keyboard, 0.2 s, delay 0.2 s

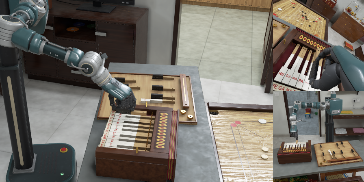R -33 770 1243, 6 99 11, 97 -3 -23, 34, tips 16 14 124, 22 83 126, 6 44 75, -10 40 66, -21 39 59. Base. Camera 960, 1 49 87, 100 -2 0

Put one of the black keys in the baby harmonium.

> d2 f5 s41 i1 e1 x15
